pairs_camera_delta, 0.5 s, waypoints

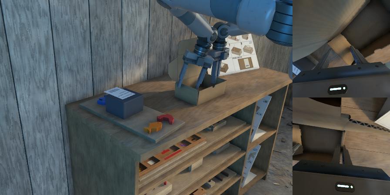R 353 -88 1519, -3 91 41, 74 -26 62, 8. L 195 -50 1386, -28 88 38, 95 21 21, 75. Base. Camera 583, 3 -91 -41

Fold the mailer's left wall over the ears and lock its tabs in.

R: position x=+0 y=+8 z=+2 rotation rx=-0.3 ry=-0.2 rz=-0.1 grip=-8 | L: position x=+3 y=-11 z=-3 rotation rx=+0.3 ry=+25.1 rz=+24.6 grip=+5 | base forward=+0 left=+0 turn_left=+0.0
